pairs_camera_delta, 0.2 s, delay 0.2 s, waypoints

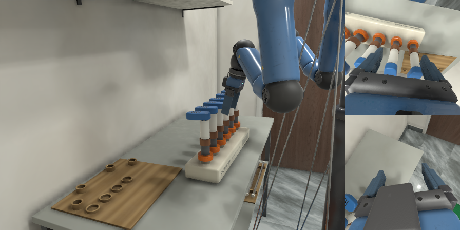R 543 -264 1511, -10 50 86, 98 -10 18, 94. L 219 -27 1061, -16 92 36, -45 25 -86, 94. Base. Camera 542, -5 -96 -27

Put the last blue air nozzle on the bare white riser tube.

done
